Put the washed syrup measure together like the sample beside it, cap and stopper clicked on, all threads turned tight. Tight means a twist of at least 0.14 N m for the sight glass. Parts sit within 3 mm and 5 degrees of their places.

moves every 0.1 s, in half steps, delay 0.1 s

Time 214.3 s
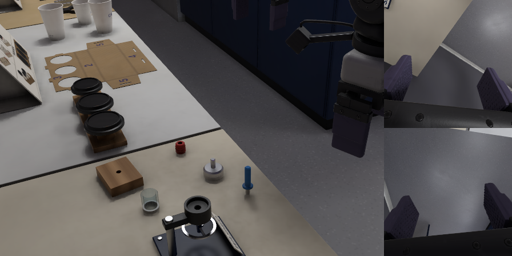C531 R526578487499600500437500578094e591506531 L546577373498600503568499573094e588546303

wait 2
R502504507500502500500
R502510516499506502500e506516517
R504518523499510502500e508530529
R506526530499514502500e510540536
R508536535497518501500e511550543
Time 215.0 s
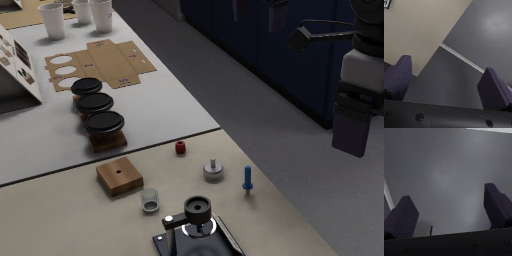C531 R527581490499600499441500581094e592509534 L546577373498600503568499573094e588546303

R508546535497520501500e511564549
R507556531497520503500e508576550
R507564522497522503500e503588548
R505572510497522503500e495598545
R500578496499520504500e484604537
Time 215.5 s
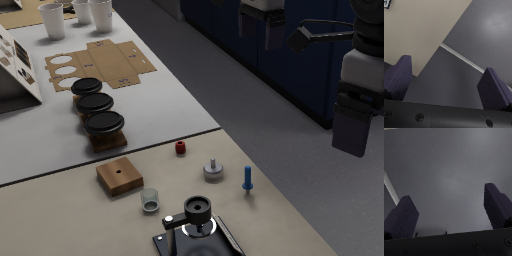C531 R529597498496600496459502591094e594532549 L546577373498600503568499573094e588546303

R494578476498516506500e474612528
R491576458497514507500e462614515
R485570438496512511500e452614503
R481560422497508514500e440606489
R478548408496506516500
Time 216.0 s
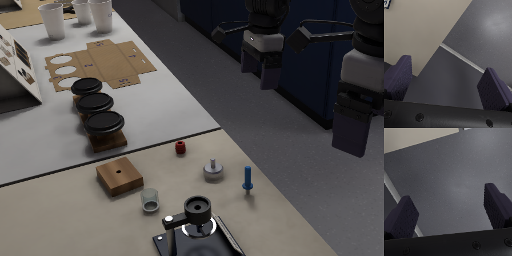C531 R526614488488599494470502595094e586556552 L546577373498600503568499573094e588546303

R478536397495504518500e424584464
R476522390496502522500e421572454
R477506388494500526500e420550445
R482498392494500526500e424538442
R487488396494498526500e429530440
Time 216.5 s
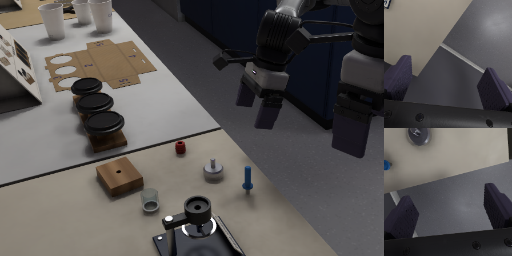C531 R520620458468594491472500596094e563578539 L546577373498600503568499573094e588546303

R490484404492496525500e437518441
R495480414493496523500e443506442
R498478428495498519500e451502449
R500478440493498517500e461496457
R501482453495498513500e470492467
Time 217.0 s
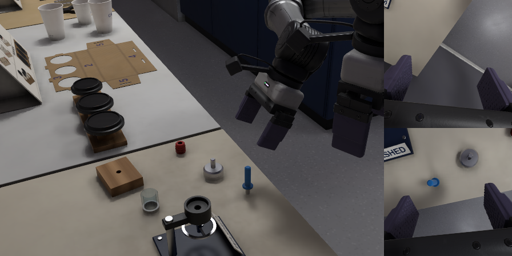C531 R518616438452586485470499595094e550580527 L546577373498600503568499573094e588545303

R501488470496498509500
R499494485498498506500
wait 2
R500500500
hold
R498506499500500500460 L498496499500496500500
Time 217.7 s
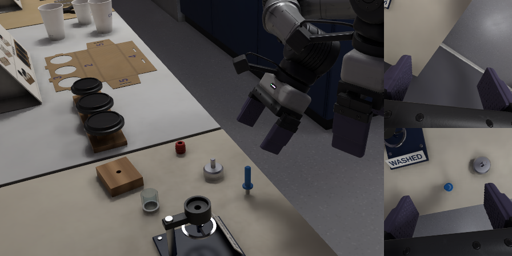C531 R519614432446583483469500595094e546580522 L546577373498600503568499573094e588545303

R491522495500500500460 L491482496500486500500
R483540489500500500460 L483464493500474500500
R478556485 L478452491501466498500
R478564485 L476446491501460498500
R481564488500502500460 L474444490501458498500
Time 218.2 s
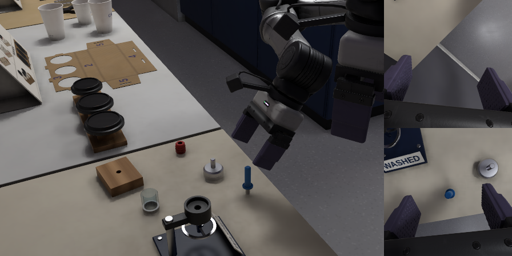C531 R514625429447583483469500595079e545585519 L542568372499600503549498587094e588540305

R485556494500502500460e497518490 L476446491500458500500
R489544496498500499466 L478454491500464500500
R491530496 L483464493500474500500e508464512
R496516499 L491480496500486500500
hold
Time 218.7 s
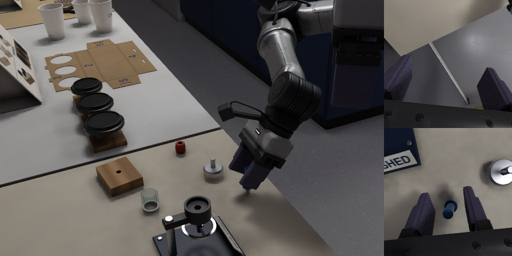C531 R511635428447583482469500595036e545589517 L537557370498600502523498597094e590531309

hold
hold
R499498502
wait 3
R500500500500500500464
hold
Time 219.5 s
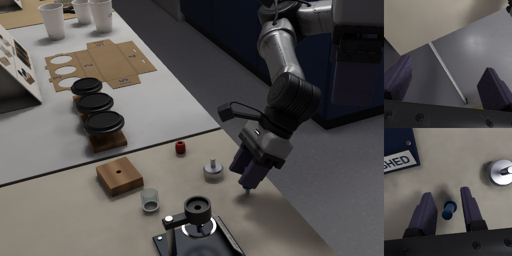C531 R511635428447583482469501595036e545589517 L537557370498600502523498597094e590531309

hold
hold
hold
hold
hold
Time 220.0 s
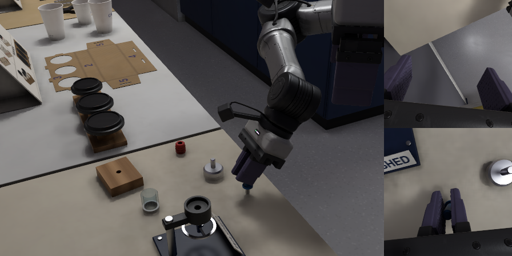C531 R511635428447583482469501595012e545589517 L537557370498600502523498597094e590531309

hold
R498488499
R497468497
R488448482
R471440459
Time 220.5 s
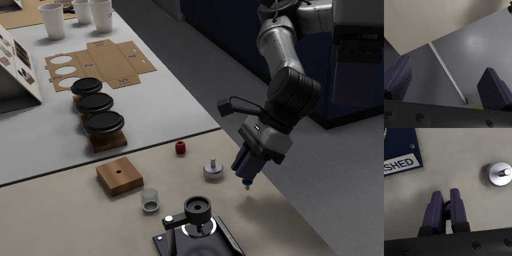C531 R511631428447583482469501595011e544588517 L537557370498600502523498597094e590531309

R456438436
R448432424
R443430420501500503500e454472414
R442432417e457466411
R446442419
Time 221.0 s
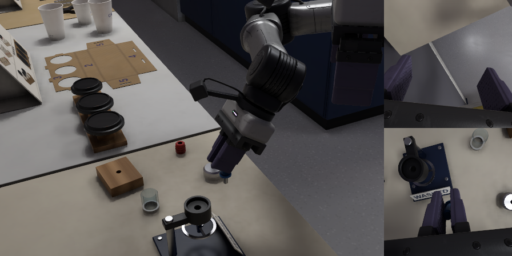C531 R498613410446583483469500595011e534583501 L537557370498600502523498597094e590531309

R450454425
R459478441
R472504461
R486516480
R495510492
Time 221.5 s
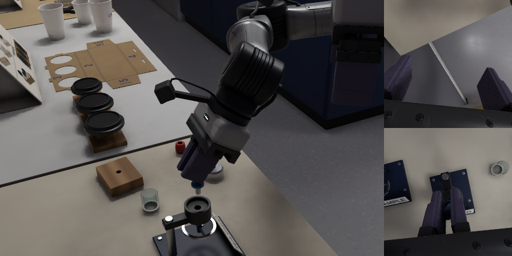C531 R488607395446583483469500595011e528579482 L537557370498600502523498597094e590531309

hold
hold
hold
R499510502499500497500
R499520502500500496500
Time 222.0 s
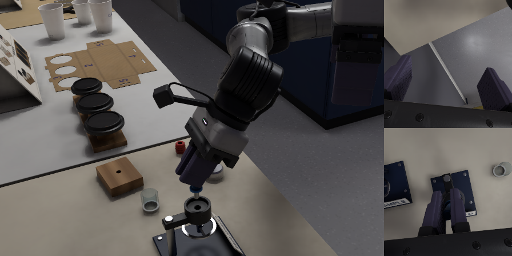C531 R487608394446582483469500595011e528579481 L537557370498600502523498597094e590531309

R499524502
R500522500501500498500
R500520500
R501520498
R500522500
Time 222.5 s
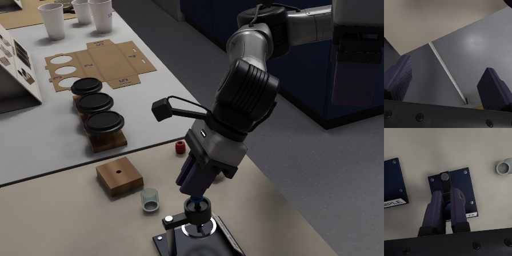C531 R487613394448584482469501595011e528582481 L537557370498600502523498597094e590531309

R499526502
R499514502
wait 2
R499500502500500500540
R499500502500500500540
R499500502500500500540
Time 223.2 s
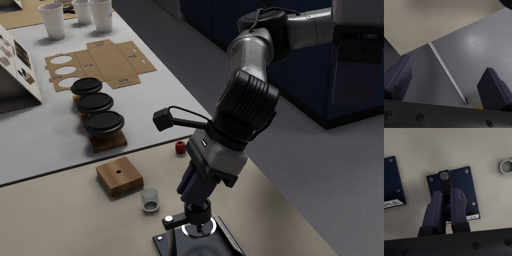C531 R487617394448584482469501595011e529584482 L537557370498600502523498597094e590531309

R500500500502500501540
R500500500502500501540
R500500500500500500533
R500500500
hold
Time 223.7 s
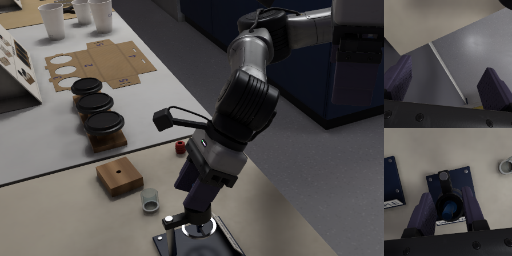C531 R487617394448584483469501595048e529584482 L537557370498600502523498597094e589531309

hold
hold
R502496501
R506480502
R511462504502498501500
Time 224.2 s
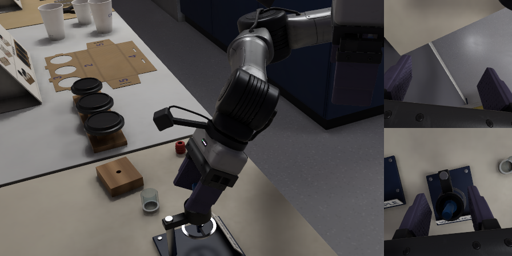C531 R488616394448584483469501595054e529583482 L537557370498600502523498597094e590531309

R512448509509488499500
R508444514519474495500
R497456518530454490500
R488476521539440487500
R482486523540430485500
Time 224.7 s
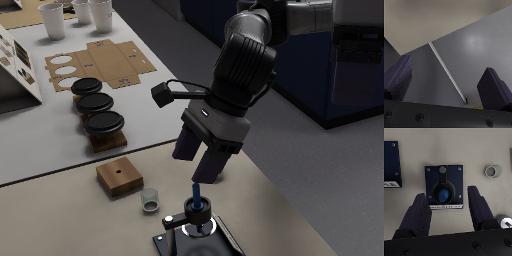C531 R489605397456588485447488584054e528576483 L537557370498600502523498597094e590531309

R481486521539426483500
R481486522534426483500
R482486523531424482500
R482490525527422480500
R478496524523422479500
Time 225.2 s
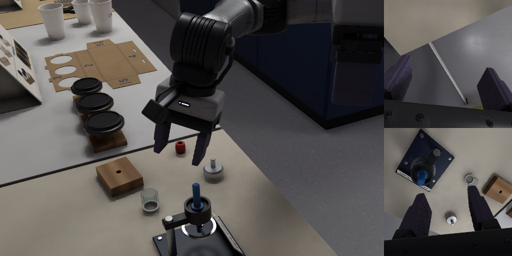C531 R483601404481598493403483519054e527567480 L537557370498600502523498597094e590531309

R469522531519426479500
R461550539515432482500
R459578544510452487500
R461590541505470491500
R465584534502482494500
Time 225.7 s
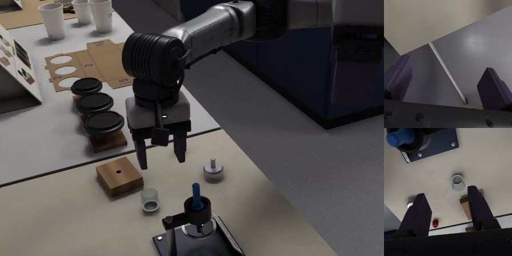C531 R474615414498600499405498468054e527572477 L537557370498600502523498597094e590531309

R470570527501488496500
R477554521503492499500
R483538515502494501500
R491518507500496500500
hold
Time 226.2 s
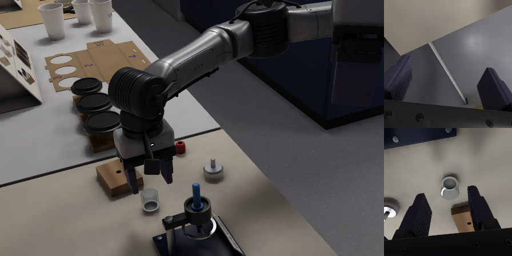C531 R469628419500600500408500461054e527578475 L537557370498600502523498597094e590531309

hold
R501500498
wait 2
R499518504
R497538507
R498554510
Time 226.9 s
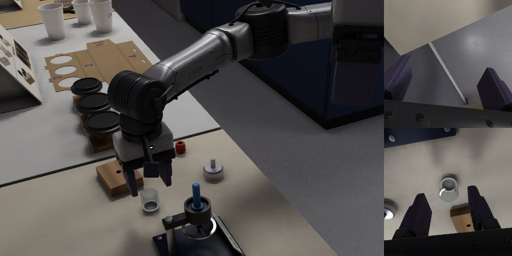C531 R468630419500600500408500461054e527578475 L537557370498600502523498597094e590531309

R498554512
R496546511
R495534509
R497518503
hold
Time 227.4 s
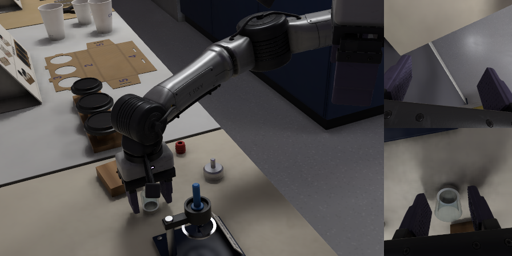C531 R467642422500600500408500461054e528584475 L537557370498600502523498597094e590531309

hold
hold
R499498502500500500472
hold
R500500500
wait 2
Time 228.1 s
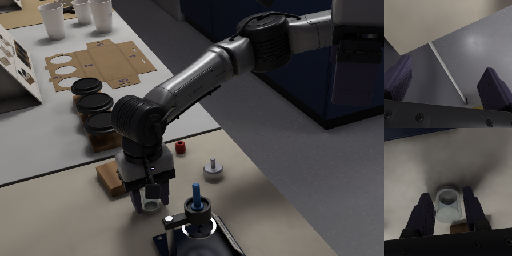C531 R467642422500600500408500461037e528584475 L537557370498600502523498597094e590531309

hold
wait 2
R503488499
R503466497
R508442490500496500500
R517422479500490500500
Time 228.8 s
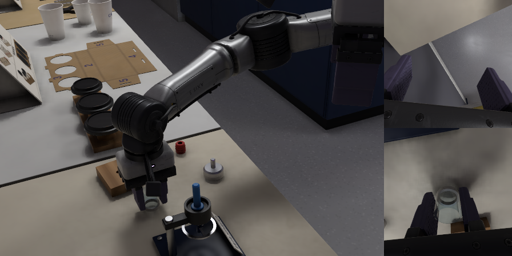C531 R468639421500600500408500461032e528583476 L537557370498600502523498597094e590531309

R528406466500484500500
R535396460500482500500
R539396455500472500500
R541400454501454498500
R539424455501436498500
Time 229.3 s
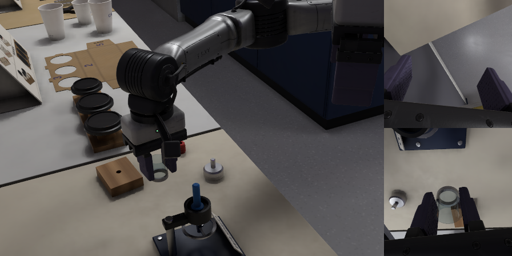C531 R476612412499600500418499443032e526570475 L537557370498600502523498597094e589531309

R532454463500422500500
R526482472500414500500
R522494476501412498500
R519498478501412498500
R518500477500412500500
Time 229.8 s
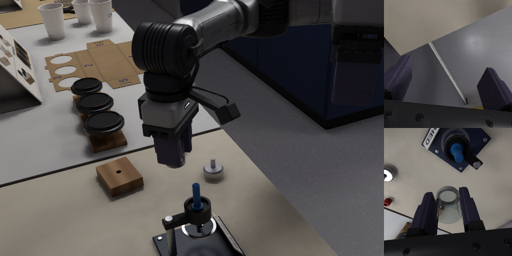C531 R483603404500600500469500405032e526566472 L537557370498600502523498597094e590531309

R519500478500412500500
R519500478500412500500
R519500479500414500500
R518500481500418500500
R515506482500432500500
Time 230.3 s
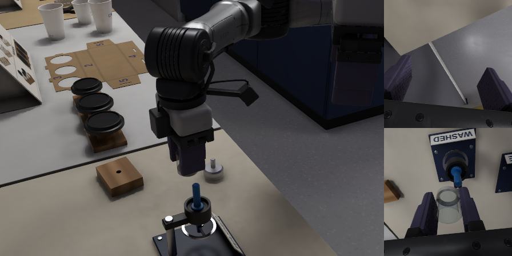C531 R488603398500600500547500412032e526566470 L537557370498600502523498597094e590531309

R511514487500454500500
R505516493500474500500
R501510498
hold
R500500500500500500500
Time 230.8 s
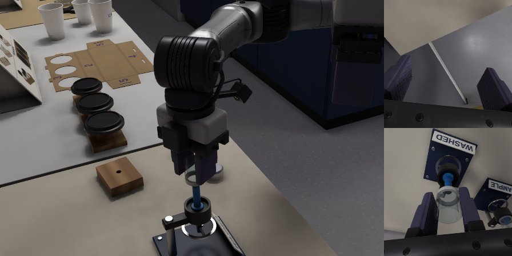C531 R491606395500600500576500435032e526568468 L537557370498600502523498597094e590531309

hold
R500508500
R500522500
R500536500
R500544500
R500542500
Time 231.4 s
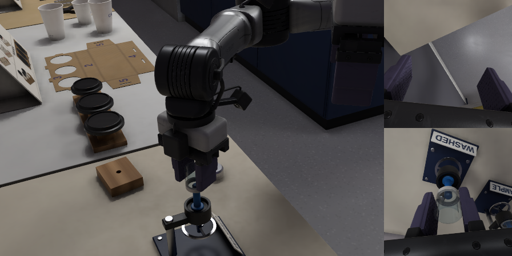C531 R491610395500600500576500435032e526570468 L537557370498600502523498597094e590531309

R500534500
R500522500
R500516500
R500512500
hold
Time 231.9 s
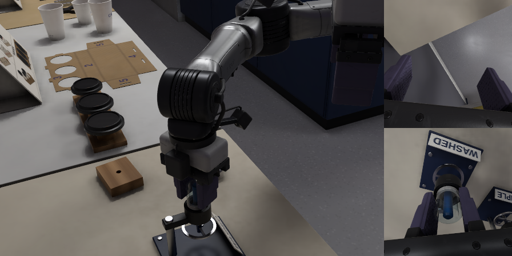C531 R491618395500600500576500435032e526574468 L537557370498600502523498597094e590531309

hold
R499504502500522500500
R499504502500548500500
R500504500500578500500
R500504500500600500500
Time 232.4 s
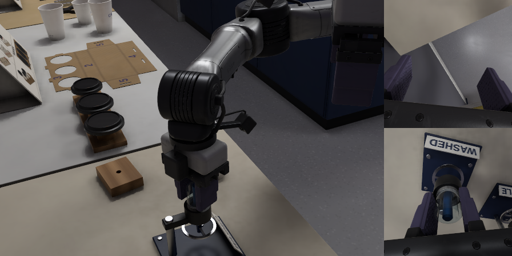C531 R491618395500600500565500424032e526574468 L537557370498600502523498597094e590531309

R500504500500612500500e500500500
R500504500500614500500
R500504500500612500500
R500504500500612500500
R500504500500612500500
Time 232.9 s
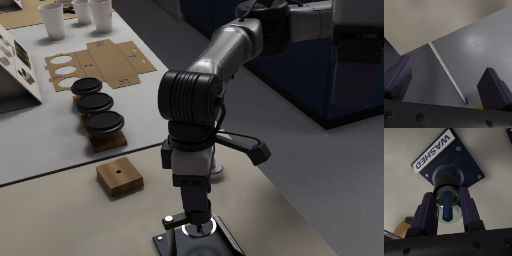C531 R491618395500600500466500406032e526575468 L537557370498600502523498597094e590532309

R500504500500614500500
R500504500500614500500
R500504500500614500500
R498504499500612500500
R497504501500612500500
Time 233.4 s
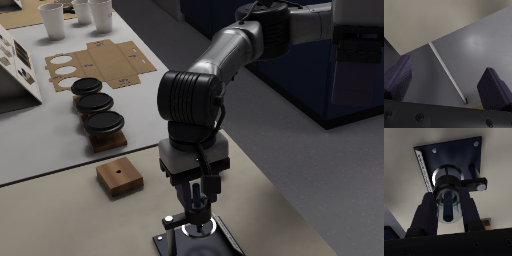C531 R491618395500600500402500479032e526576468 L537557370498600502523498597094e590532309

R497504501499612502500
R499504502500614500500
R499504502500614500500
R499504502499614502500
R499504502500614500500
